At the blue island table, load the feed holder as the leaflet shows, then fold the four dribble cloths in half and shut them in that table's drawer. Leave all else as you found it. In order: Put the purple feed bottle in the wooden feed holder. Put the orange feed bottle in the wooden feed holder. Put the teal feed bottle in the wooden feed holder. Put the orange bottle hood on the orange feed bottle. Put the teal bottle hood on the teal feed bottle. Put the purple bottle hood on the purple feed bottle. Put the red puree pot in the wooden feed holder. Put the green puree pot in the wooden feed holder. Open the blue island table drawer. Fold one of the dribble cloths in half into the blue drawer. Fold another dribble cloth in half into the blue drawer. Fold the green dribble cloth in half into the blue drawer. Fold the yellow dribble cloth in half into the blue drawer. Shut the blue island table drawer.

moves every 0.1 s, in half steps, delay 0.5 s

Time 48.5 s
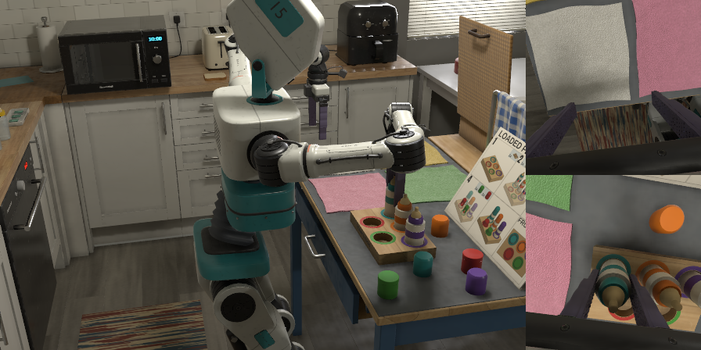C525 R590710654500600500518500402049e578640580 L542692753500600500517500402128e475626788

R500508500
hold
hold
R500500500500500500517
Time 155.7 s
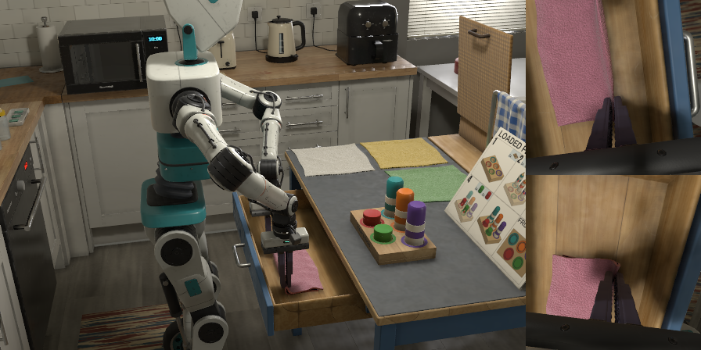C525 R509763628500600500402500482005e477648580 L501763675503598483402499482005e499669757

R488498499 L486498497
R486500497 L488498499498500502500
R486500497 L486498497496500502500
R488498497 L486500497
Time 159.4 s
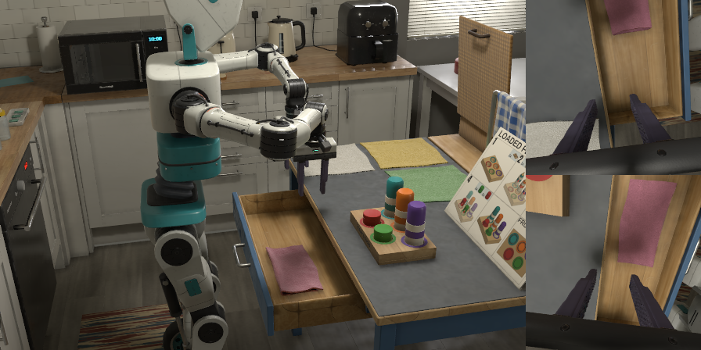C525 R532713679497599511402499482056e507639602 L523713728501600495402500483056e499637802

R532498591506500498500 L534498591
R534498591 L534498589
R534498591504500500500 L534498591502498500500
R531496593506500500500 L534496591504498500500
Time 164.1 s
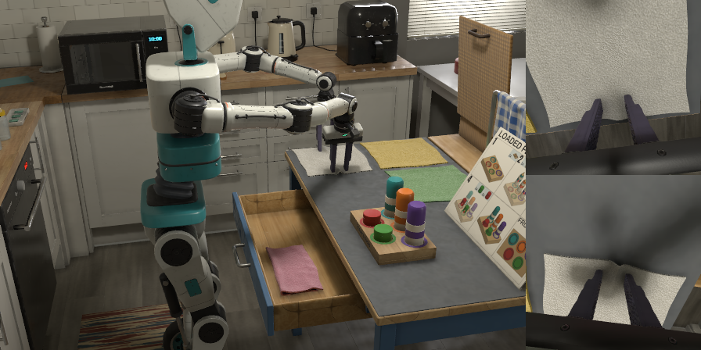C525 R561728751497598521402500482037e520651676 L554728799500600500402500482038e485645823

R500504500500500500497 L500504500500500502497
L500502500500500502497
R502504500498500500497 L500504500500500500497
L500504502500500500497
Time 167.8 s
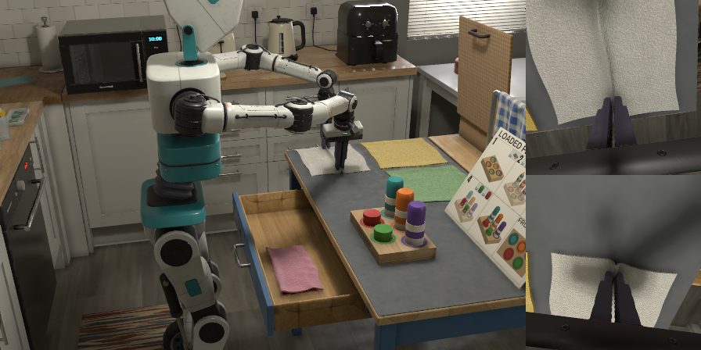C525 R561725751497598521402501482005e521650675 L554726799500600500402500482005e485643824

R500466500 L498466500
R500468500 L498468500
R500466500 L500466500
R500466500 L500466500
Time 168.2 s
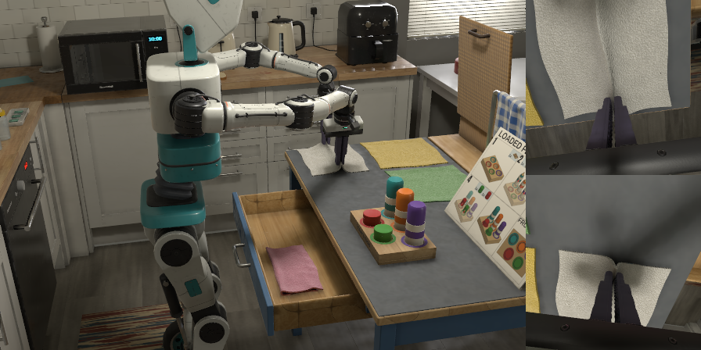C525 R561720751497598521402501482005e521648674 L554721799500600500402500482005e484641824

R500466500 L498468500
R500468500 L498468500
R498468500 L498466500
R494468500 L494468500
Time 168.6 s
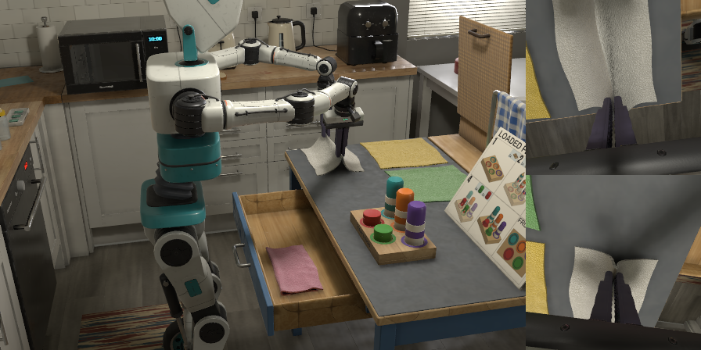C525 R561713751497598521402501482005e522644674 L554713799500600500402500482005e484638825

R490470497 L488470499
R490470497 L486472497e487482509
R490470497 L486470497e489480507
R488472497 L486470497
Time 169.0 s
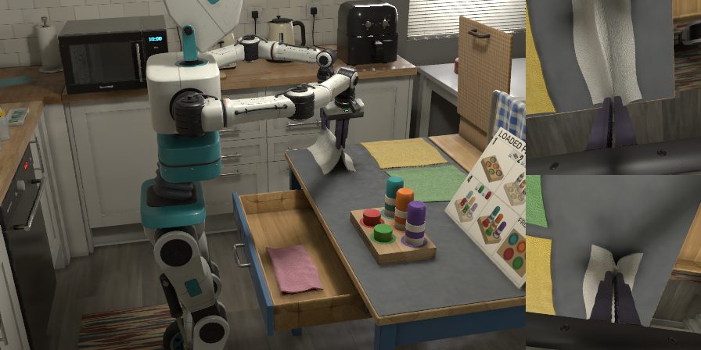C525 R561705751497598521402501482005e522640673 L553706799500600500402500482005e483635825

R490474497 L486474497
R494482500 L492484499
hold
L500500500
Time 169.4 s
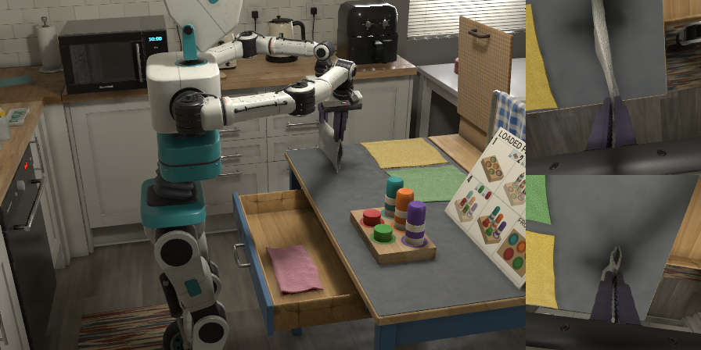C525 R559699750497598521402501482005e522636672 L551700798500600500402500482005e481632827

hold
hold
hold
hold
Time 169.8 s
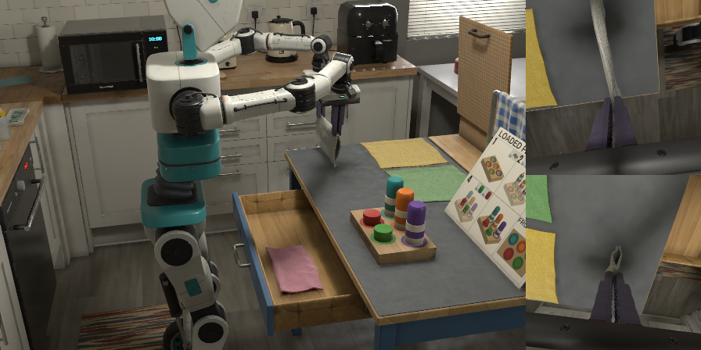C525 R557694750497598521402501482005e523633670 L548694798500600500402500482005e480629828

R481500481 L481500481
R461500459 L463500459
R456498449 L455498451
R455500451 L455500453
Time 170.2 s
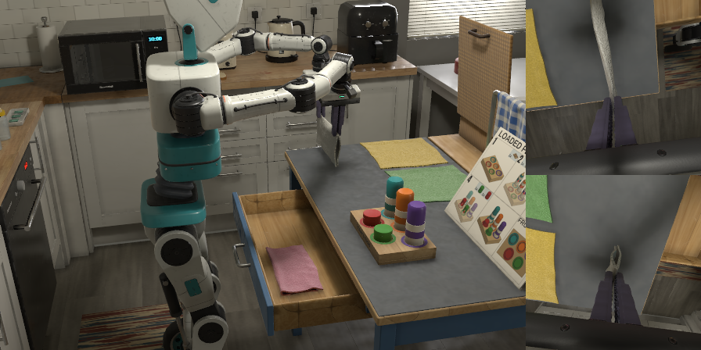C525 R557694750497598521402501482005e523633670 L548694798500600500402500482005e480629828

R455502453 L455502455
R455500453 L455500455e494492504
R455498451 L455498453e496490502
R457500451 L457500451e500496500
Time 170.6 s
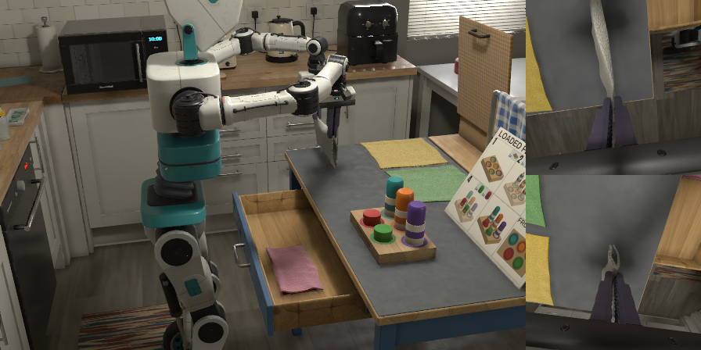C525 R552694744498598521402502482005e524633663 L543694792500600500402500482005e478629829

R464502447498500502500 L464502447e511498491
R470502442e490492443 L470502442e517494483
R474502438 L474502438
R474502438 L474502438
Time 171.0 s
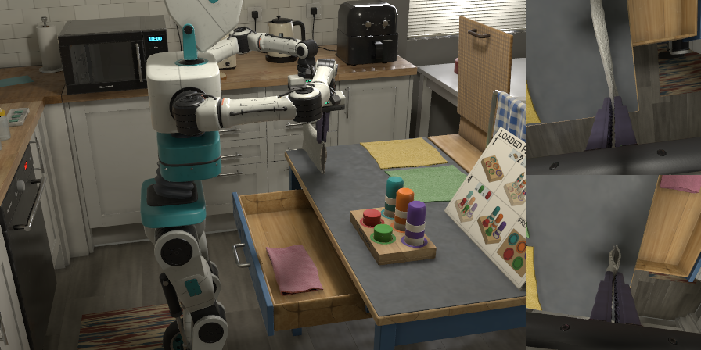C525 R543694735498598521402502482005e525633648 L535694783500600500402500482005e476628830

R474502440498500502500 L474502440
R474502440 L474502440
R474502440496500500500 L474502440
R474506442 L476506442
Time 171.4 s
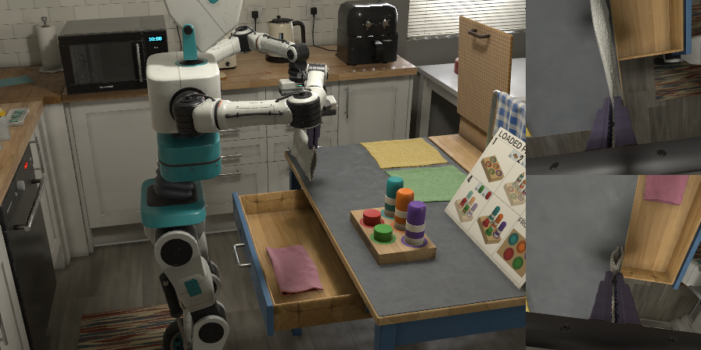C525 R535694722498598521402501482005e523632635 L526694769500600500402500482005e478627829

R485526455 L485526457
R498548472 L498548472e520512477
R504558478498498502500 L504556478e517520481
R502558478498500500500 L504556478e517526481
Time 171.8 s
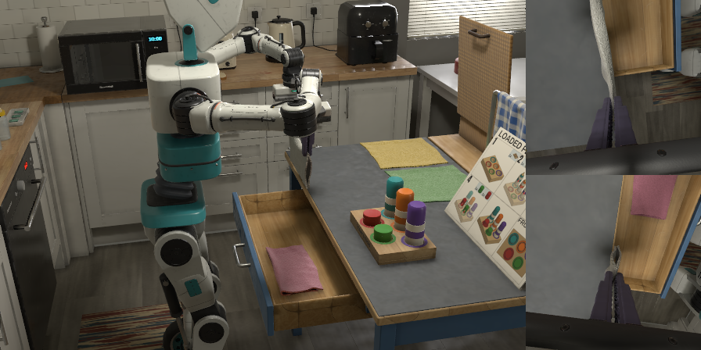C525 R529694708497598520402501483005e519632622 L520695756500600500402500482005e484626823

R502556478498500500500 L502556478
R501550480498500500500 L501552480
R501532488 L501532488
hold
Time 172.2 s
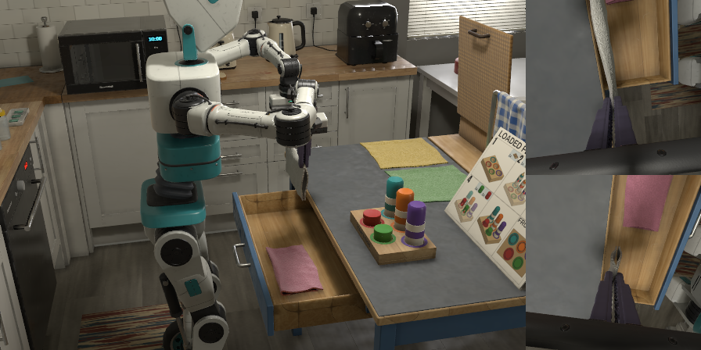C525 R526702699497598519402501482005e515635613 L518702747499600501402499482005e490628817

L500500500
hold
L500500500
hold
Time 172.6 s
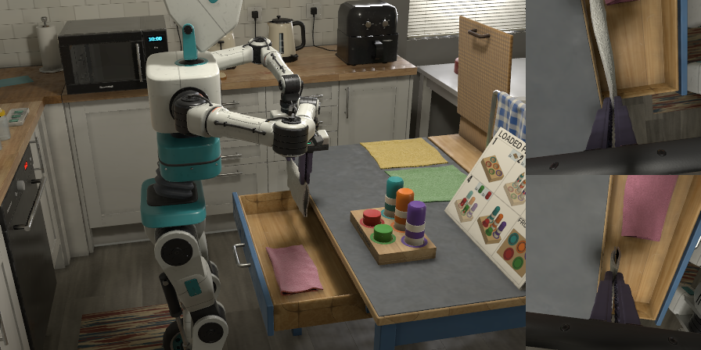C525 R527713695497598518402500482005e513640610 L518714742499600500402499482005e493634812

hold
hold
hold
hold
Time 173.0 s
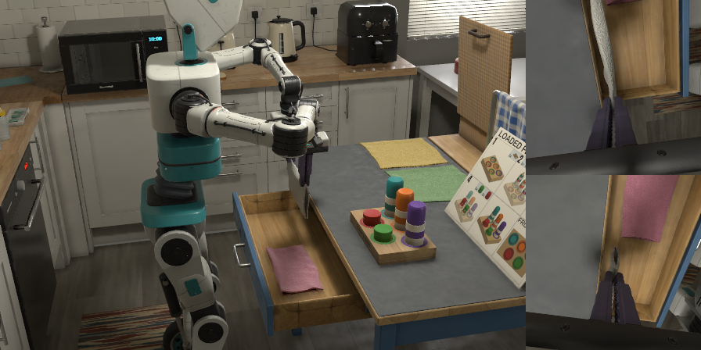C525 R527714694497598518402500482005e513641609 L518714742500600500402500482005e494635812

hold
hold
hold
hold
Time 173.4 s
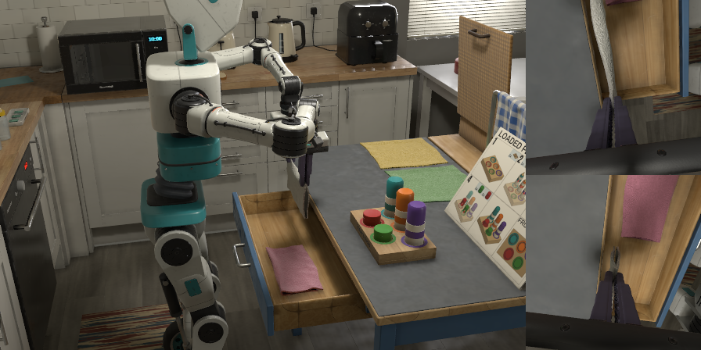C525 R527714695497598518402500482005e513641609 L518714742500600500402500482005e494635812

hold
hold
hold
hold
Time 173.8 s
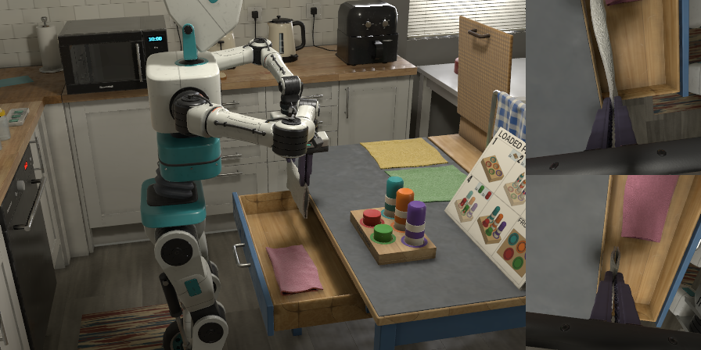C525 R527714695497598518402500482005e513641609 L518714742500600500402500482005e494635812

hold
R500524498 L500524500
R500550498 L500550500
R500558500 L500560500
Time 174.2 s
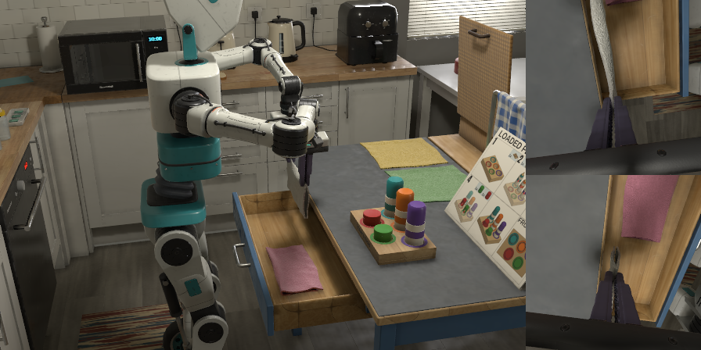C525 R527714695497598518402500482005e513641609 L518714742500600500402500482005e494635812

R500558498 L500558498500500498500
R500558498 L500556500
R498554498e501520508 L500552500
R496538500e504510506 L496540500e498518496
R496524500 L494526498e500508500
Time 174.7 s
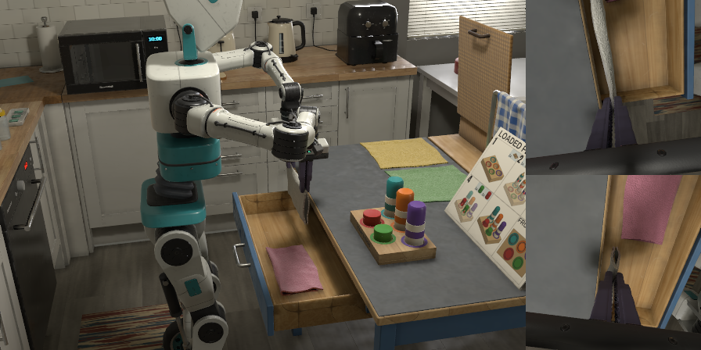C525 R527721694497598517402500482005e513644610 L518721742499600500402499482005e494638812

R494518498 L494516500e500504500
R492518497498500500500 L492516499
R486516497 L486516497
R482514497500500500500 L482516497
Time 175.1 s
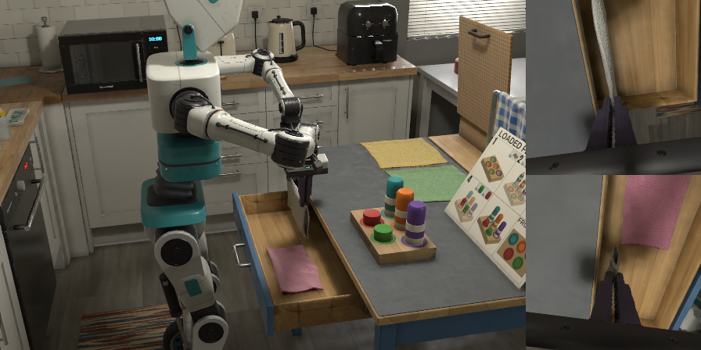C525 R527732694497598517402500482005e513649611 L518732742500600500402500482005e495645810

R480514497 L480514497
R478514496 L478514496
R476518494 L476518496
R472522494 L472522494
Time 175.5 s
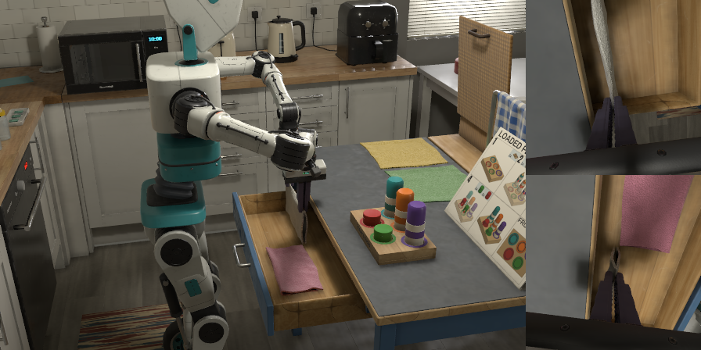C525 R525737694497599517402500482005e513651611 L516738742500600500402500482005e495647810

R468524494 L470524494
R468522494 L468522496
R474520496 L474520496
R480520497 L480520497
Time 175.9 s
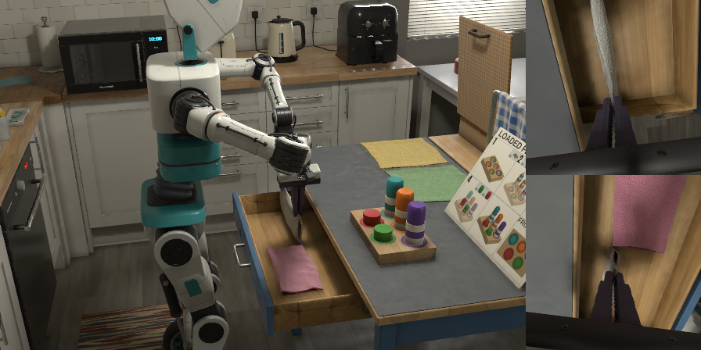C525 R520741693498598517402501482005e512653610 L512741741500600500402500482005e495649810

R480520497 L480520497
R480518497 L480518497
R480518497 L480518497
R482518497 L482518497
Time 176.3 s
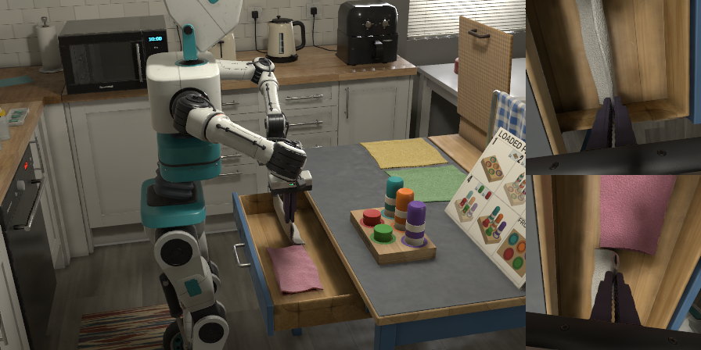C525 R514746692498598517402501482005e510656609 L505746740500600500402500482005e494652809

R482518497 L482518497
R482518497 L484518497
R484518497 L484518497e500508494
R484520497 L484518497e500508494
